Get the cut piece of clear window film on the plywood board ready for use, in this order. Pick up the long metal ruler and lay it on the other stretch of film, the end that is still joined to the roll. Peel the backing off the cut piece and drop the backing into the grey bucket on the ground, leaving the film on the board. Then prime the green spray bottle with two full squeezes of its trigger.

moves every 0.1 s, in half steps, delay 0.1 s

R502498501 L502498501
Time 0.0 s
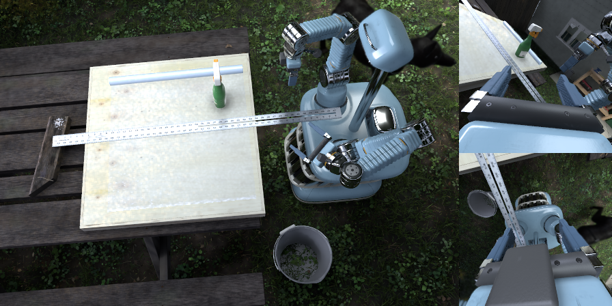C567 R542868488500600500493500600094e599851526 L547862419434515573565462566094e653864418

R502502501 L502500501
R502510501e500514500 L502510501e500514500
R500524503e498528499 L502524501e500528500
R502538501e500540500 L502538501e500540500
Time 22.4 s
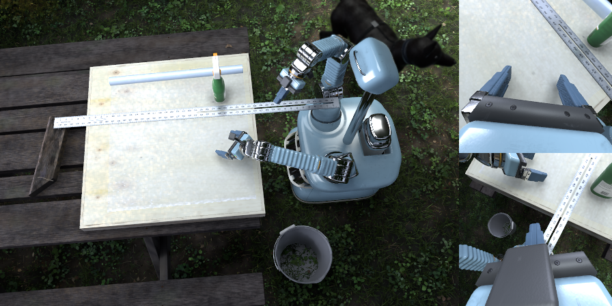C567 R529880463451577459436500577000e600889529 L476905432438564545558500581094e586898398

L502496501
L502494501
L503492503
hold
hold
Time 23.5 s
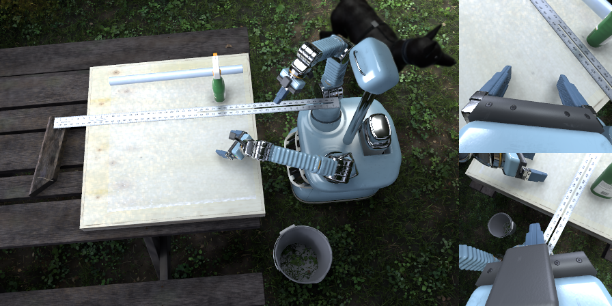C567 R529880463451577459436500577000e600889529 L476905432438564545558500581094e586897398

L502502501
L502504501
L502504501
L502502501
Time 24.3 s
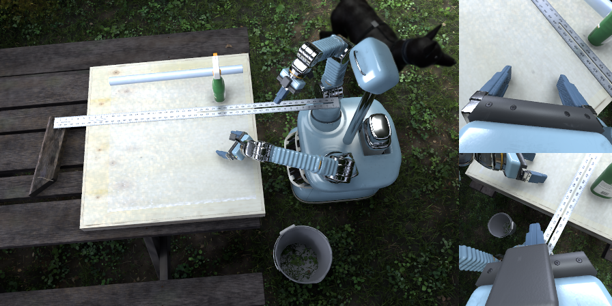C567 R529880463451577459436500577000e600889529 L476906432437564545558500581094e587897398

L502498501
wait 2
L508498499498500499500
L518500497
L535500493
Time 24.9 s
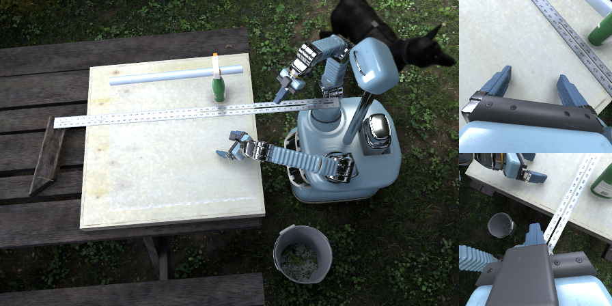C567 R529880463451577459436500577000e600889529 L477907432438564544558500581094e589897398

L547500488
L557500483
L561500484
L560500486
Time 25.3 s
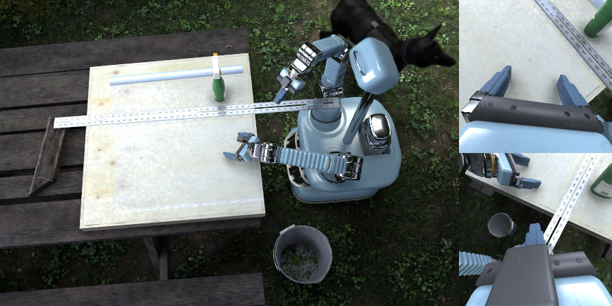C567 R529880463451577459436500577000e600889529 L486907429437564545558500581094e601894400

L556500485
L542500488
L528500492
L515500497
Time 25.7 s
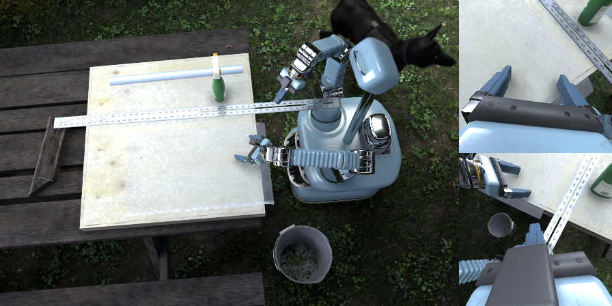C567 R529880463451577459436500577000e600889529 L496907426437564545558500581094e610892403

hold
hold
hold
hold
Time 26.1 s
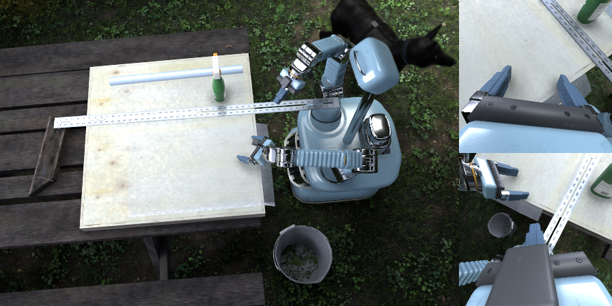C567 R529880463451577459436500577000e600889529 L497907426437564545558500581094e610892403

hold
L502490501500500500493
L503478503500500500490
L508456509502500501490
L518444518502502504462
L543458542506502511500
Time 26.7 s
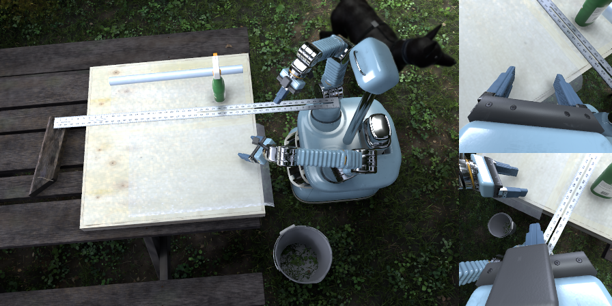C567 R529880463451577459436500577000e600889529 L498903426437564545558500581080e610892403

L566484565513504516463
L581500578514504520500
L585506579514504520475
L585506579514504520500
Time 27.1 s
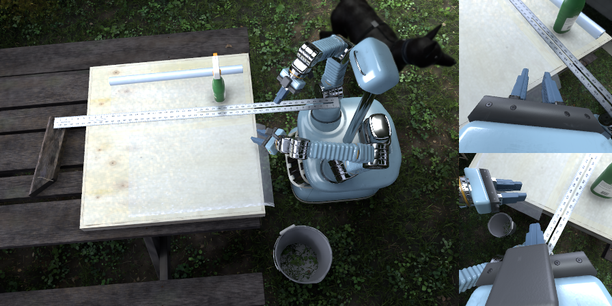C567 R529880463451577459436500577000e600889529 L509898438433554550560500580029e624892409

L582510576516504519485
L572526570517508520500
L558548558519514521500
L532574536520522520500
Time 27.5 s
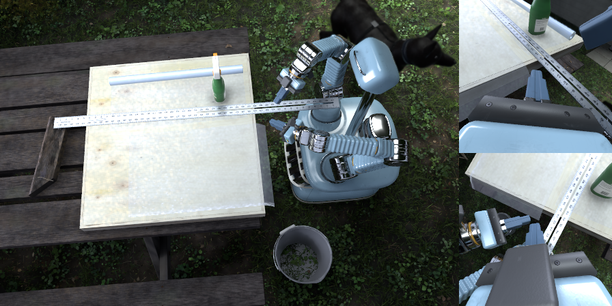C567 R529880463451577459436500577000e600889529 L525902453428538558562500578000e645898413

R500498500 L511592518520526520500
R497504497 L486594507517524517500
R494512495 L472580505515520516500
R489526491 L451546502511512512500
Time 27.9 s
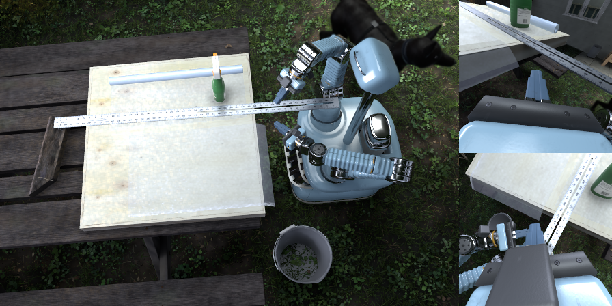C567 R528881463451576459436500577000e600889530 L528921458435517574575499566000e640904391

R486536485 L436514498508504509500
R483542483 L440484496508500509500
R482544482 L459468496509500508500
R483544483 L481452497508500507500
